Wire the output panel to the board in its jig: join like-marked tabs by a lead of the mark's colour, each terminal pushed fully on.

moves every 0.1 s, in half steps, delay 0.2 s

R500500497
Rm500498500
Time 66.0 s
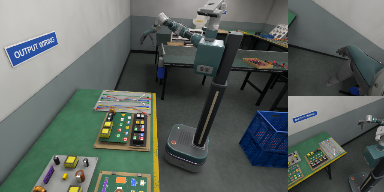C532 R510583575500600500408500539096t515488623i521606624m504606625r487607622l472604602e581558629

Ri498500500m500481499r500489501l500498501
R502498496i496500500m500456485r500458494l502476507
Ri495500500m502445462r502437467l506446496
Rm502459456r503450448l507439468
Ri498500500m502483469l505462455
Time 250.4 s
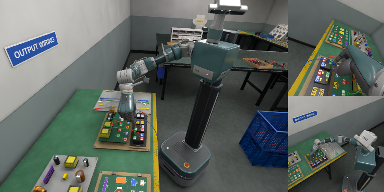C532 R492632388530595491484496401000t514537624i516557625m506545563r490542556l478542551e499605494

hold
hold
hold
R491514502500500497500
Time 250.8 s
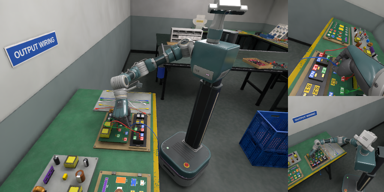C532 R489636388532594491484496401000t514537624i516557625m506545563r490542556l478542551e500606494

R481528505
R485522504500500497500
hold
hold
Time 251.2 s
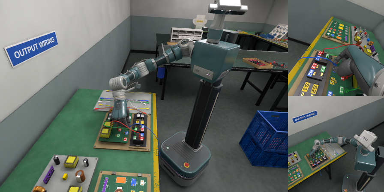C532 R486640389533594491484496401000t514537624i516557625m506545563r490542556l478542551e500607494

hold
R503500500
hold
hold
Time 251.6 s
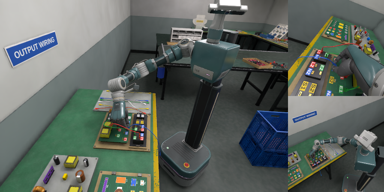C532 R486640389534594491484496401000t514537624i516557625m506545563r490542556l478542551e500607494

hold
R493516501
R483530501
R486526501
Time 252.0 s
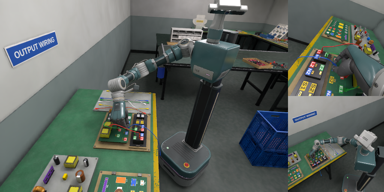C532 R486640389534594491484496401000t514537624i516557625m506545563r490542556l478542551e500607493

hold
R500500500501502507500
R498498501501502512500
R498498501501500512500
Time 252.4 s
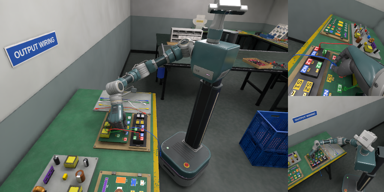C532 R483644389533594491484496401000t515537624i516557625m506545563r490542556l478542551e501608493

R498498501501500512500e494490505
R498498501501500512500
R498500501501500512500t501513496r500501500
R500502500501500512500
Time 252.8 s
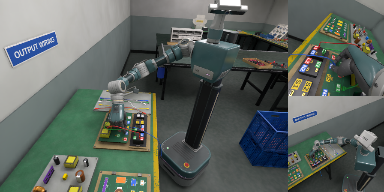C532 R483644389525596492484495401000t516537624i516557625m506545563r490542556l478542551e500607494

R500502500501500512500
R500502503502500509500
R501504502
hold
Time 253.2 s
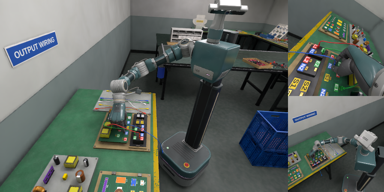C532 R482644389517598492485495401000t516536624i516556625m506545563r490543556l478542551e500606495

R501504502
hold
hold
R501506502500506500500t501519493i503482493
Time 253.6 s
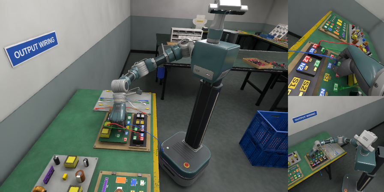C532 R482644389516598492485495401000t516536624i516556625m506545563r490543556l478542551e499606495

R500508500500510500500t501521492i503481492
R500510500500508500500
R501512502i504481492
R501512502
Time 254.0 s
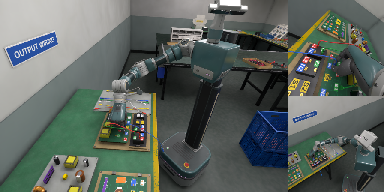C532 R482644389516598491481494402000t516536624i516556625m506545563r490543556l478542551e500607495

hold
hold
hold
hold
